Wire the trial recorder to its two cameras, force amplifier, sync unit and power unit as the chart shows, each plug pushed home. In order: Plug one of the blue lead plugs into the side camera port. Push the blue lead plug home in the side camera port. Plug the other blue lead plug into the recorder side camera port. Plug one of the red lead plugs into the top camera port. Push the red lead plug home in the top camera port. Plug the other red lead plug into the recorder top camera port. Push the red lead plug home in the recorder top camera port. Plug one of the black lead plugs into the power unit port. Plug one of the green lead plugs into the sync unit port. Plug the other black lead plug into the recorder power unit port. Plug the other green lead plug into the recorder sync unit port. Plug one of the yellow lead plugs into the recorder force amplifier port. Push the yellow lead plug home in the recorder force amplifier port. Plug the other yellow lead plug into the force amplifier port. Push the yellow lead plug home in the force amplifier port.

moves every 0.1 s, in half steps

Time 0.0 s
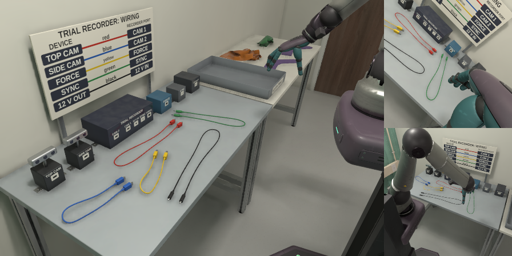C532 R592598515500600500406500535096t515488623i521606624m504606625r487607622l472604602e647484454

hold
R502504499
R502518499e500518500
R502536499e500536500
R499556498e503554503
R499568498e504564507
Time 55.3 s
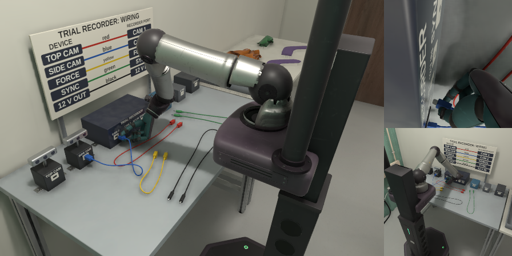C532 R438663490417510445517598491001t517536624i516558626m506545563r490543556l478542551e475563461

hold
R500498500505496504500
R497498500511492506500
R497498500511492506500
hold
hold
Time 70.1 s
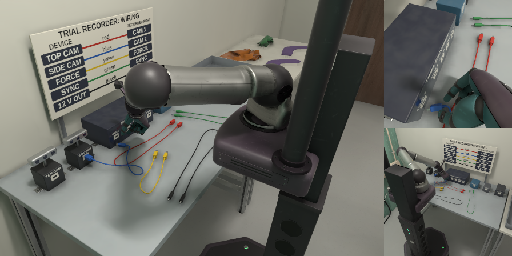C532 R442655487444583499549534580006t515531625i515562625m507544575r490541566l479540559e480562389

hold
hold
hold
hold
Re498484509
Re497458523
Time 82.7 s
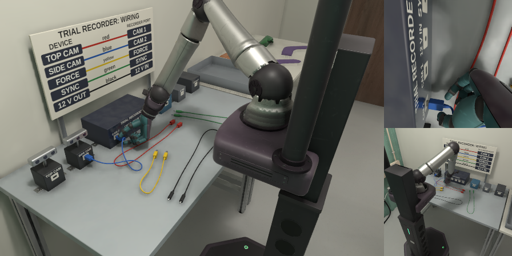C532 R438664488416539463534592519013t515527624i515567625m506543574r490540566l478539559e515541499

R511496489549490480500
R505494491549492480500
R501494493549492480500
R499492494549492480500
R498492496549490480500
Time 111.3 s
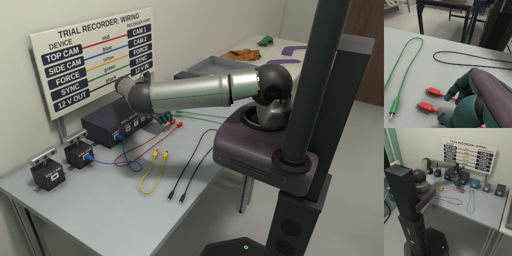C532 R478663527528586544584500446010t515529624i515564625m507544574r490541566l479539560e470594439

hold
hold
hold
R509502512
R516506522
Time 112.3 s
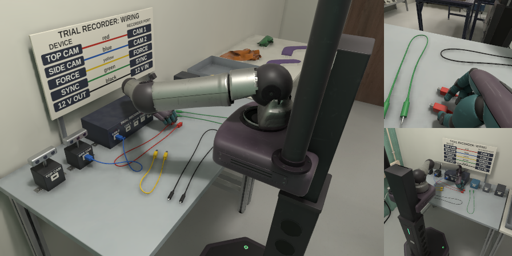C532 R482668534528586543583500445010t515529624i515564625m507544574r490541566l479539560e471597446

R510528513
R506520505
hold
R503504500
Rt501506500i501495500
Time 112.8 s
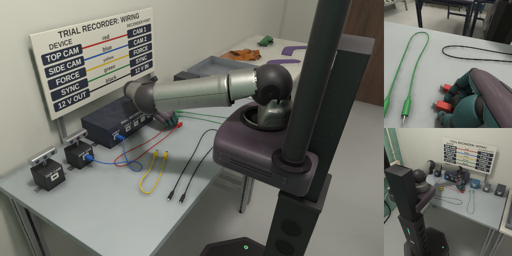C532 R483671535529586543583500444010t515529624i515564625m507544574r490541566l479539560e472599448

hold
Ri500495500
Rt500505500i500495500
Rt500501500i500498500
Rt500507498i501493498l500500499
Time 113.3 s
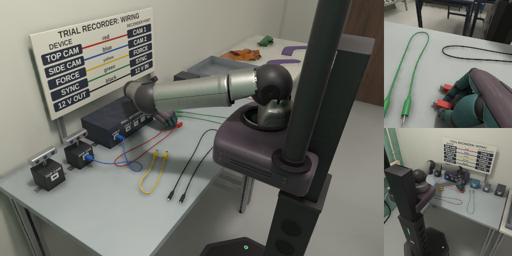C532 R483671535528586543583500445002t515534625i516559626m507544574r490541566l479539560e472599448

Rt501514495i502487495m500500497r500500497l501500497
Rt501519493i503482493
Rt502518493i503483493m500500497r500500497
Rt502519493i503481492m500500497r500500497l501501497
Rm500500497
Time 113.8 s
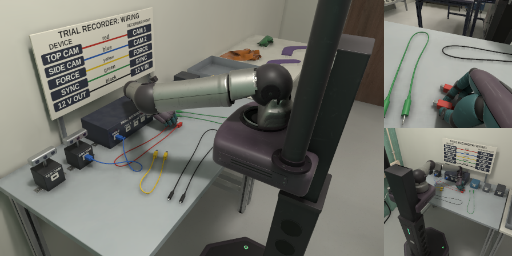C532 R483671535528586543583500445000t515536624i516558625m507544570r490541562l479539556e472599448

Rm500500497r500500497
Ri503482493m500500497r500500497l500500498
hold
Rm500500497r500501497l500500498
R501494498500498500500
R498476493500494503500m500500497l500501499
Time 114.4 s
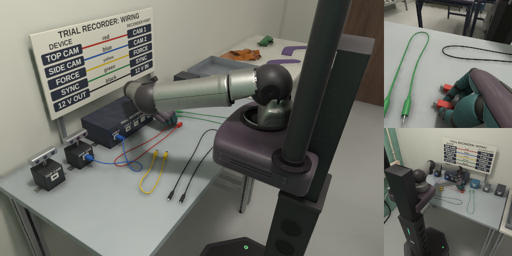C532 R483671535528586543583500445000t515536624i516558625m507544565r491541557l479540552e472599448

R492452484504490508500
R485436468505482517500m500501498r499501499l500501499
R477432449509474525500
R469438435509466530500
R464446426508464535500e495438357
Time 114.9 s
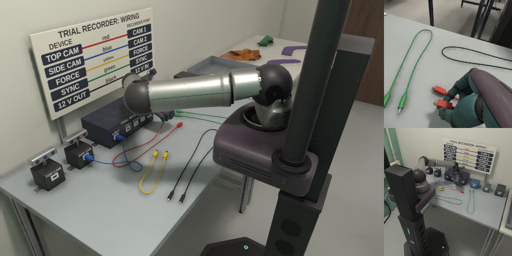C532 R478660527509586550590514458001t515536624i516558625m507545563r490542556l479541551e469590432

R462454422506462535500e506442362
R460460418506464535500e514440371
R457466415503464535500
R454470413503464535500
R451474413500464536500
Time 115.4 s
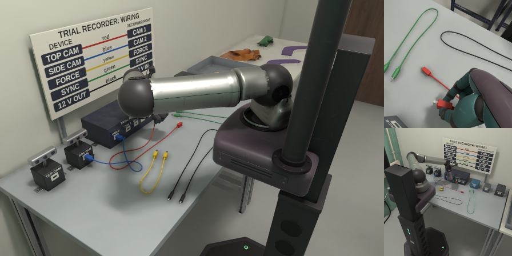C532 R468652511476583551591537482001t515536624i516558625m507545563r490542556l479541551e471577407

R449476412499464537500
R449480412496464538500
R448484411494464536500
R446486410493464538500e541428441
R445488408492464537500
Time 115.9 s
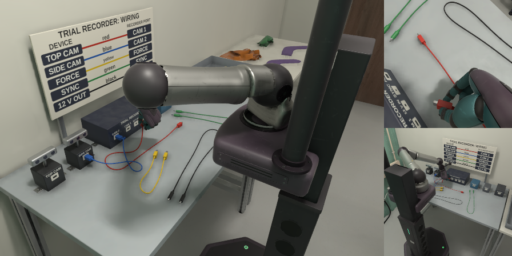C532 R456649493445574539581559502001t515536624i516558625m507545563r490542556l479541551e478563392

R443490407489464537500
R440492408487466536500
R439494406486466535500e531440483
R437496408483466535500e524452488
R437500405481464534500e519464492
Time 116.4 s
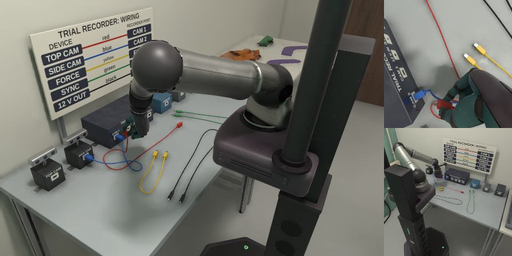C532 R443647474423561517563577512001t515536624i516558625m507545563r490542556l478541551e485550386

R434502405480464535500e511476499
R433504407478466534500e504488501
R430506407477466533500
R429510406474466530500
R426514406474466530500
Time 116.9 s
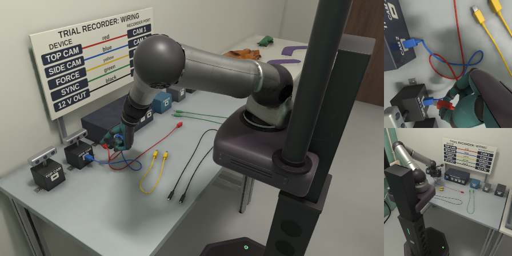C532 R428648454410543490542590512001t515536624i516558625m507545563r490542556l478541551e486548386

R426518406471466528500
R423522407471466528500
R419528409467466525500t503518494r500501499l500501500
R418536413469468524500e464558533
R419544422470472519500e464564533
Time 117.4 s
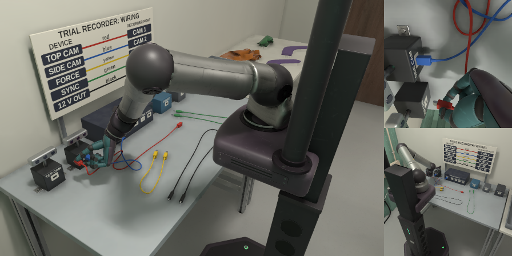C532 R412653436410523463524597500001t515536624i516558625m507545563r490543556l478542551e481553392

R427552435476478514500e467568533
R440554456
R457550477492492504500
R476536492t502519493i503481493
hold
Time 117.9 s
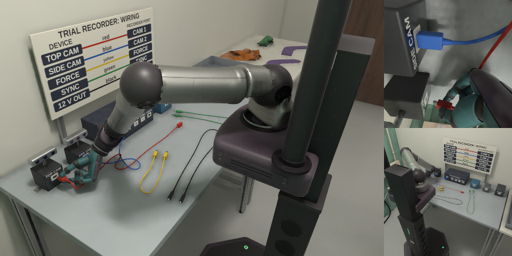C532 R402662428412515454520598493001t515536624i516558626m507545563r490543556l478542551e476564396

hold
hold
hold
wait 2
Re507528475
Re513554457
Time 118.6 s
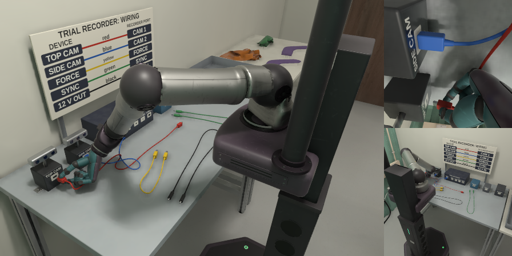C532 R402663428412515454520598493001t515536624i516558626m507545563r490543556l478542551e476566396

Re522580439
hold
hold
hold
hold
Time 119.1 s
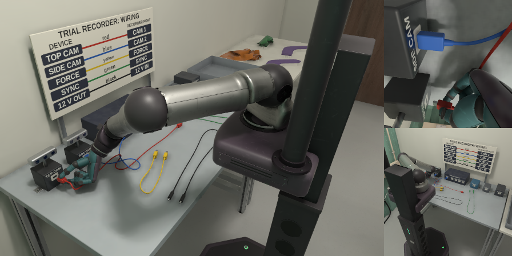C532 R402663428412515454520598493001t515536624i516558626m507545563r490543556l478542551e479575389

hold
R498498503498502503500
R492500507496504502500
R488502509493504502500
R489502507493504499500
R493500505494502501500
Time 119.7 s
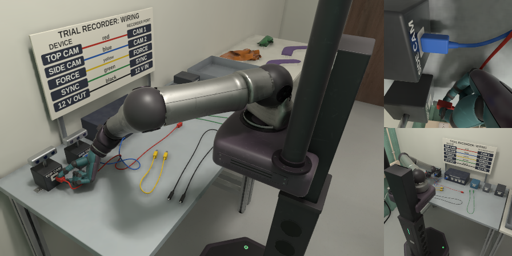C532 R400663429411513455519598490001t515536624i516558626m507545563r490543556l478542551e478576390

hold
hold
hold
R502500501498500499500
R502500501498498499500
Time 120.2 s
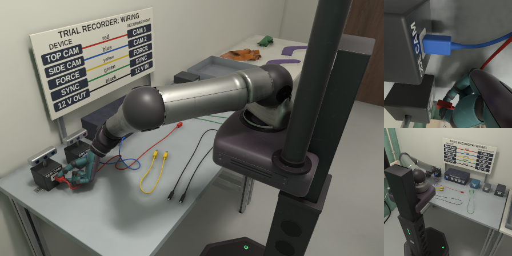C532 R399663429411512456519597489001t515536624i516558626m507545563r490543556l478542551e477576391

R500500503
R499500502
R498498503
R498498503
R496498505
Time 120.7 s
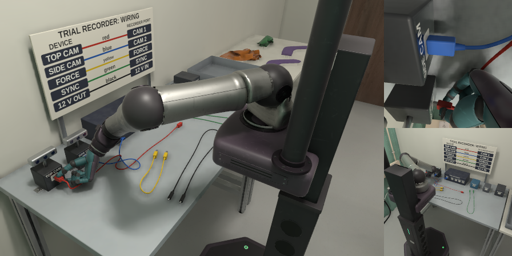C532 R399663430412512455520597488001t514536624i516558626m507545563r490543556l478542551e477577392

R495498506
hold
hold
hold
R495498503498500499500t504522491i504477490
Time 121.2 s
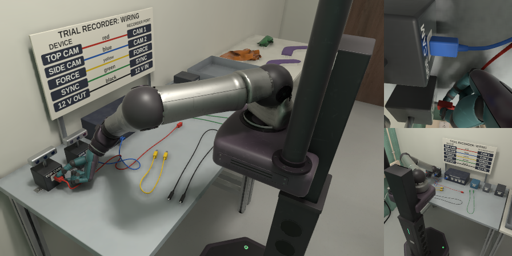C532 R398663430412513454520597488000t513536624i516558626m507545563r490543556l478542551e476577393

R493498505494500498500t505529487i506470485
R491498505491500498500t505530486i506469484
R489496507491502498500
R488494506492502497500
R488494506
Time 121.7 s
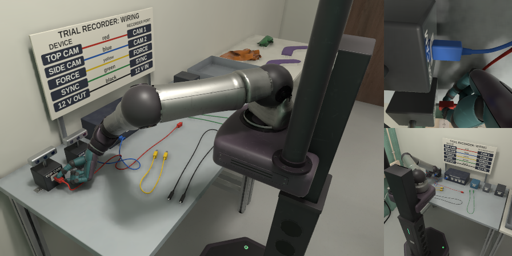C532 R397664431412513454523596484000t510539623i516559626m507545563r490543556l478542551e475577396

R488492506497500498500
R489492504
hold
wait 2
R490490503
hold
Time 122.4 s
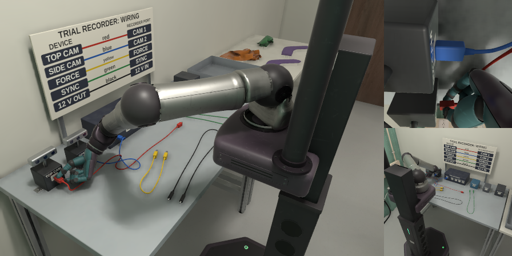C532 R397664431413514453524596483000t509540622i516560626m507545563r490543556l478542551e475577397

R490488503
R488486503
hold
hold
hold
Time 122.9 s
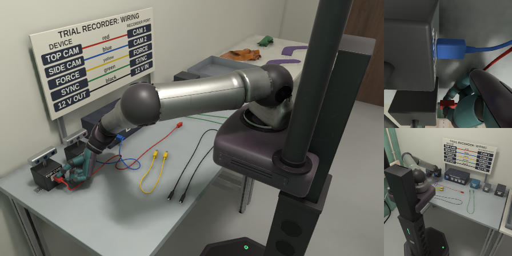C532 R397663431413514453525595483000t509541622i516561626m507545563r490543556l478542551e475577397

hold
R496494502t508522491i506469486
R500498500t506516494i504477491
Rt502506498i501492498
R500498500t500499500i500501500
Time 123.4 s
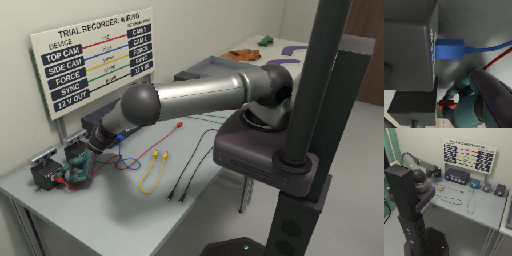C532 R397664431413514454524596483000t510540623i517561627m507545563r490543556l478542551e475577397

Rt499497500i498503500
Rt500495500i499504500
Rt503487501i499508499m500498503r500498504l501498502
Rt505488501m500497505r500499504l501497503
Rt505491501i500503499m499499508r500498507l501498506
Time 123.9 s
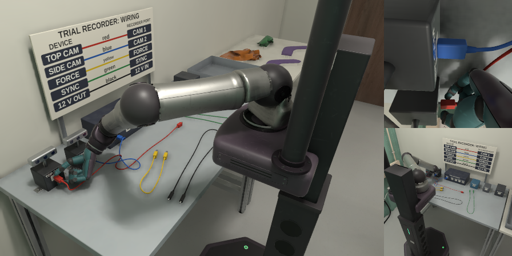C532 R396663431412513454523596483012t511529623i515569626m507543565r490541559l479540553e475577397

Rm499501507
Ri500498500m500501506r500500504l500500503
Rt501499501m500500502r500500502l500500502
Rm500500502r500500502l500500502e495486513
Re492472524
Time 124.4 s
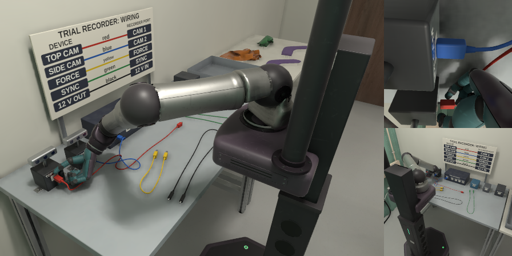C532 R397663431412513454523596483016t514525624i515569626m506543573r490541564l478539558e475576397

R502498501r500500502e491464528
R503496500511500496500m500500501e499464507
R504494498526498490500t501500500
R504494495539498482500
R505494494546496480500
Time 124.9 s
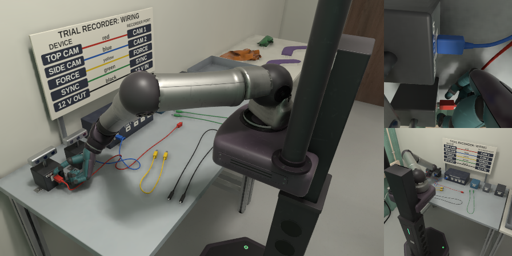C532 R397664431413521455527596493016t515525625i515569626m506543574r490541566l478539559e475570397

R505494494549496480500
R505494494550496481500
R503494492550496481500
R503494492550496481500
R502492494550496481500
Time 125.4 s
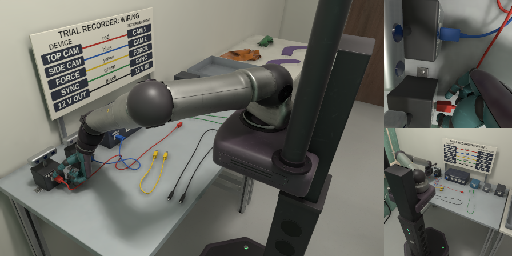C532 R398664430419544462539590522015t515525625i515569626m506543574r490541566l478539559e482570384

R501492496550496481500
R501492496550498481500
R499492494549498480500
R499492494549498480500
R498492496549496480500
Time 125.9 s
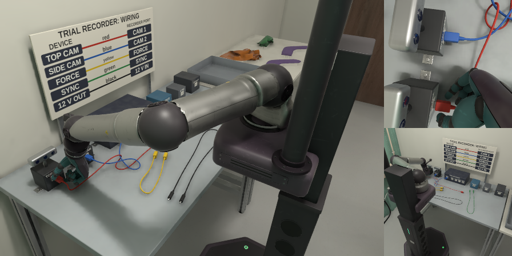C532 R398664429428566481550569552015t515525625i515569626m506543574r490541566l478539559e489578374

R499494494550496481500
R499494494550496481500
R498494493550496481500
R499494494550496481500
R499496494550496481500
